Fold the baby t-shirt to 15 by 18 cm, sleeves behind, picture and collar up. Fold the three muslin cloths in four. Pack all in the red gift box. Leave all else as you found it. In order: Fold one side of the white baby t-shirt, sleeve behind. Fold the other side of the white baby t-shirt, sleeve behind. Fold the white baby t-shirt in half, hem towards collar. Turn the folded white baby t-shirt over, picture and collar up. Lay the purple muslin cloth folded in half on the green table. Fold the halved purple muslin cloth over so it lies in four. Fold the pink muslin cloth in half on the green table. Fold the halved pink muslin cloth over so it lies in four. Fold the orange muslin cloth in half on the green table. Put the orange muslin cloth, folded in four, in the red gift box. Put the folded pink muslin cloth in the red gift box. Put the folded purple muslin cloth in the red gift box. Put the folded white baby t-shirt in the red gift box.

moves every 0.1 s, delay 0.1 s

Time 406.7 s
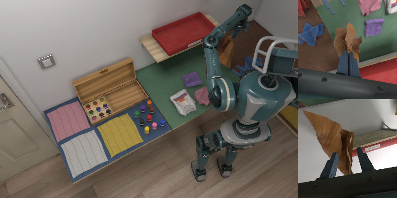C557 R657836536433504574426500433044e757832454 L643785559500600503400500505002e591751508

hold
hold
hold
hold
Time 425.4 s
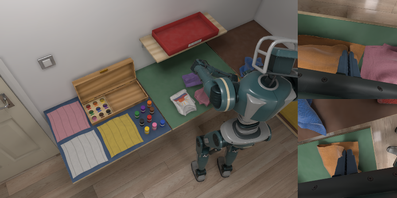C557 R689885542486595529542532415002e761804500 L644886519491598519410500457002e582797504

R502504499 L504505500501500500500
R502503500501500500500 L503503500
L501502500
hold
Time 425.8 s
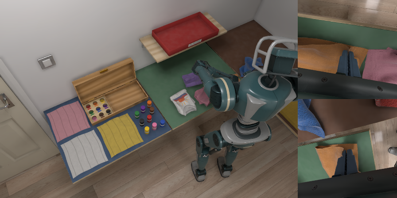C557 R690887542486594531542534416002e762804499 L645888518491598520410500457002e584799504

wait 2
L500502500
L500504500
L500504500
L500504499
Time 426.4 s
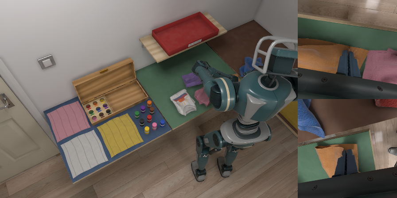C557 R690887542486594531542534416002e762804499 L645889518491598520410500457002e585800504

hold
L500501500
hold
hold
R500500500500500500518 L498500499500500500519
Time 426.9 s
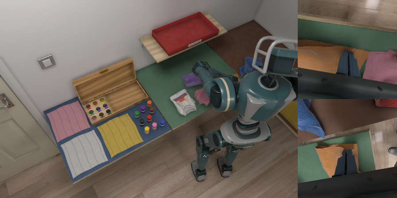C557 R690887542486594531542534416002e762804499 L645890518491598520410500457002e585801503

L497500498
R500500499 L496500498
R501500498 L496500498
R502500496 L496501499
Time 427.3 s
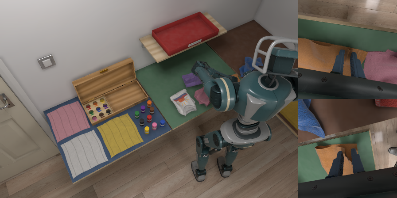C557 R690887542486594531542534416020e762804499 L644890518491598520410500457020e584801503

R503501494 L497501499
R503501494 L498500499
R503501496 L498500499
hold
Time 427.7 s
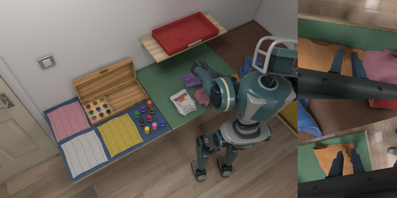C557 R691887540486594531542534416020e763804498 L643890517491598520410500457021e582800503

hold
hold
R501498496499500500500 L500496499
R503495492498500500500 L500492498499500500500e499493503
R504492492497500499500 L500487499e498490504
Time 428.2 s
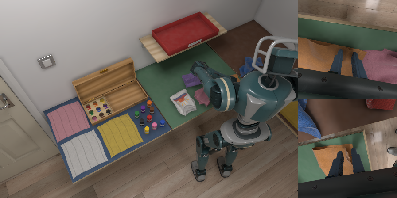C557 R691887539486594530542533415020e764804497 L642890517491598520410500457021e582800503

R502490494496500498500 L500484499498500499500e496489503
R500488496495500499500 L500483499497500499500
R498487498494499500500 L500483499497500499500
R498485499492499501500 L501483499497500499500
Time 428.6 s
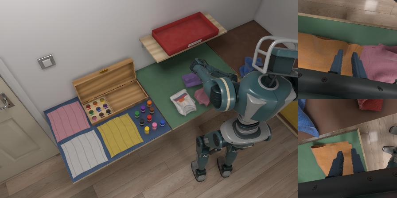C557 R692883536487596525542528414020e765801497 L642883516492598517410500457021e580796504

R498484499491499502500 L501483500497500498500
R498486499493498502500 L500487500
R499490499495499501500 L500491500498500499500
R500495499497500501500
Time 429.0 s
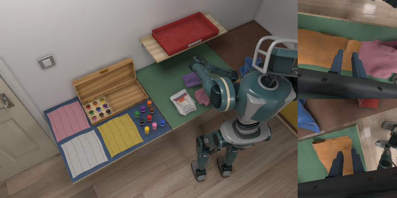C557 R691877536484598514543519412020e766798499 L643877516494599514410500457021e578792505

hold
L500500500
hold
R500500500500499500526 L501499500500500500525
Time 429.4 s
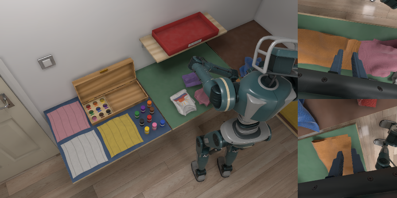C557 R691875535483598511543517411020e766797499 L643876516494599512410500457021e577792505

R499499503498496499500
R498497506496494499500 L502499499501500501500
R495496509495490499500 L503499499502500501500
R494495511494487499500 L504498499502500501500
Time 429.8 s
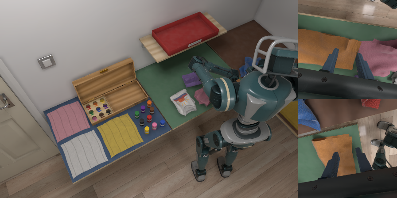C557 R691874537483598506549514414044e765797500 L643875516493599513410500457046e578792505

R494494513493486500500 L504498499502500501500
R494494512493486500500 L505498499502500501500
R493495512494486499500 L506498499502500501500
R493495512495486499500 L506498500502500501500
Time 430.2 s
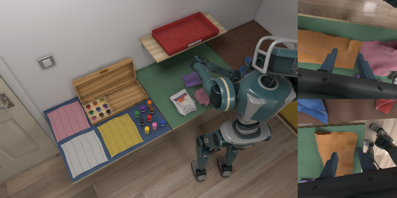C557 R688872542483598492566505425046e759796506 L645874515492598516410500457046e580792506

R493496512496486500500 L506499501502500501500
R493498512496485500500 L506499501503500501500
R493499512497485499500 L506499501503500501500
R492499513498485499500 L506500501502500501500e510498503
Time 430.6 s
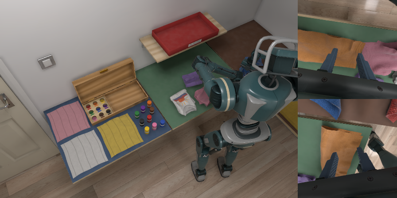C557 R685870547486597482581501441046e752797512 L648874516491598520410500457046e583792506

R490500512498485500500e479497514 L507500502502500501500
R487500513498485500500e477498513 L508500502502499501500
R485500513499485500500e474500512 L509500503502499501500
R484501511499485500500 L509500504503500502500
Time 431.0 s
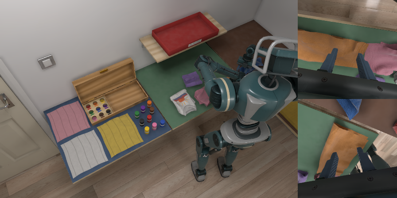C557 R680870553491597477592499460046e743797518 L651874516489597523410500456046e588791507

R483501510499485501500 L510500504503500502500
R482501509499485501500 L510500504502499501500
R483500507499485501500 L510500505502499501500
R484500504499484500500 L510500505503500501500
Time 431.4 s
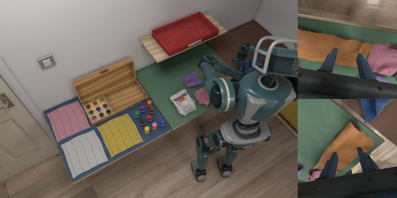C557 R673870557496596473598500482046e731798522 L655874518487596526411500455046e593792507

R486500500499485500500 L510500505503500501500
R487501497498485500500 L510500505502500501500
R486502494498484500500 L509501507502500501500
R483504490499483500500 L509502508502501501500
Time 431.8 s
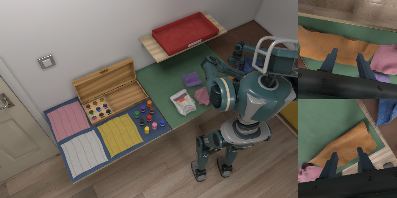C557 R667871556502595470600500505046e722798524 L660874520485594529411500455046e598793507

R481506488500482500500 L509503509502502501500
R480509487500482500500 L509504510502502501500
R482512488500484500500 L508506511502502501500
R485514490500487500500 L506508510502501500500
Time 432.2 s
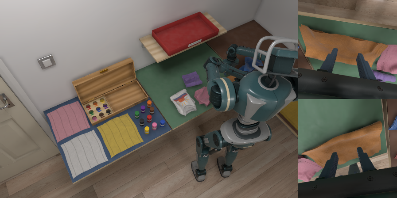C557 R659873552509595471596500528046e713799525 L663875524484593532410499457046e603794507

R490518493500489500500 L504513508
R494522495500492500500 L502517506500499500500
R498522496500495500500 L501517504500498500500
R500519497e493506497 L500516503500498500500e502516493
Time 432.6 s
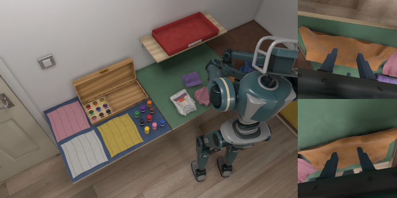C557 R654882549514595472589500545046e706803523 L665881527484593533410500457046e606797505

R501511499 L499510502e499513495
R500504499500500500500
hold
hold
R500504501 L500504500
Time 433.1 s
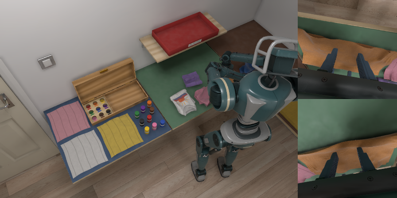C557 R655886548514595473589500546046e704805522 L665885528483593533410500455046e606802503

R500508501 L500508500
R500510500 L501509499
R501510500 L500509500
R500510500 L500510500
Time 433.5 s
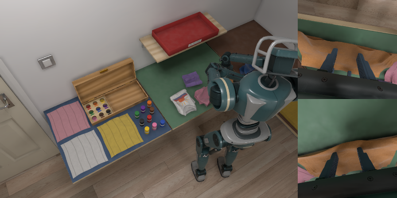C557 R655888548514595472589500545046e703806522 L665887528483593533411500455046e607803502

R500509500 L500509500
L500505500
R500506499
hold
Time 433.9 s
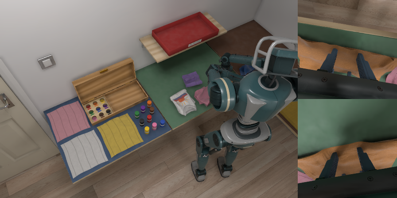C557 R655891548514595473589500546046e701807521 L665890528483593533410500455046e608805501

hold
R500505499 L500503500
R500504499
R500503499
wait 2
R500503499500500500490 L500503500500499500490
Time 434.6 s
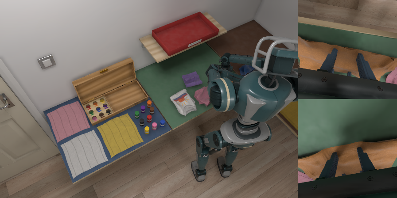C557 R655890548514595473589500546046e701807521 L665890528483593533410500455046e608805501

R500503499500500500490 L500503500500499500490
R500503500500500500490 L500503500500500500490
R501503500499500500493 L499503500499500500490
hold
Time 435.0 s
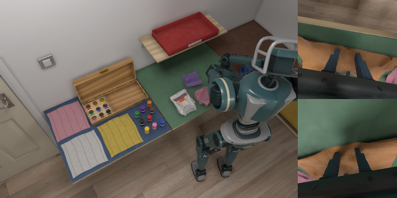C557 R654890548514595473589500546031e701807521 L665890528483593534411500455036e608805501

hold
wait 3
R501503499500500500500
L499503499500500500503
hold
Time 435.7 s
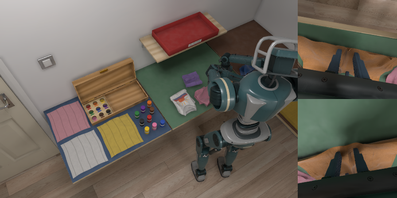C557 R654890548514595473589500546029e701807521 L665890528483593533411500455028e608805501

hold
L499503500499500500497
hold
L499503500500500500490
hold
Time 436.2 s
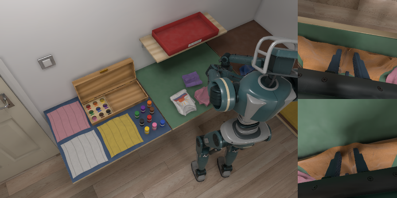C557 R654890548514595473589500546029e701807521 L665890528483593533411500455028e608805501

L500503499499500500510
hold
hold
L499503500
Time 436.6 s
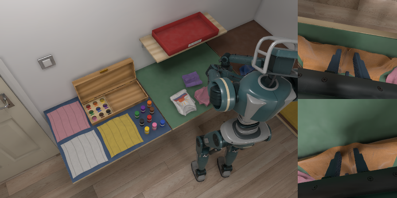C557 R654890548514595473589500546029e701807521 L665890528483593533411500455030e608805501

R501503500500500500490 L499503500500500500490
R501503500500500500490 L499503500500500500490
R501503499500500500490 L499503499500500500490
R501503499499500500493 L499503499499500500492
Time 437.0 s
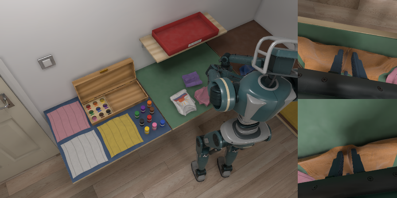C557 R654890548514595473589500546017e701807521 L665890528483593534411500455017e608805501

hold
L500503500
hold
hold
R501503499500501500493 L500503500500500500494
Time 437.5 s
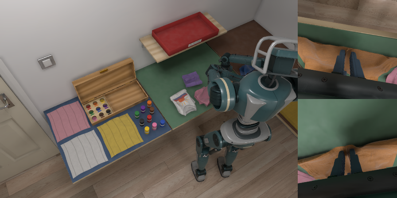C557 R654890548514595473589500546013e701807521 L665890528483593533411500455013e608805501

R501503499500501500493 L500503500500500500494
L499503499500500500495
R501503499500500500495
hold
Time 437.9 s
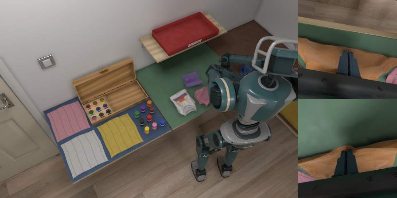C557 R655891548514595473589500545003e702807521 L665890528484593534411500455002e608805501

hold
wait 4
R501501499
R501498499
R501495499
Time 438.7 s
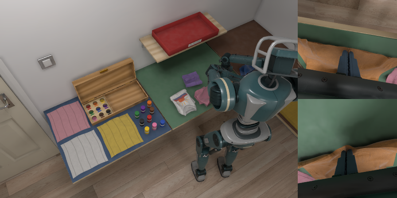C557 R655890548514595473589500545002e702807521 L665890528484593534411501455002e608805501

R501491499
R501490499
R501490499
R500490499
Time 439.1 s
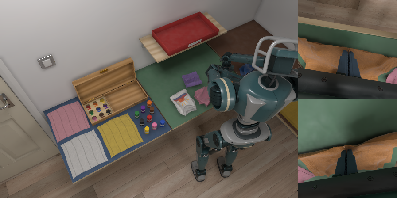C557 R655887547514595473589500545002e705806522 L665890528484593534411501455002e608805501

R500490499
R501493499
R500495500
hold
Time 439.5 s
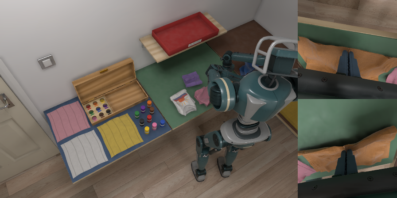C557 R656884547514595473589500545002e707804523 L665890528484593534411501455002e608805501

hold
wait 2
R500499500 L499503499499500500540
L499503499499500500540
L500503499499500500540
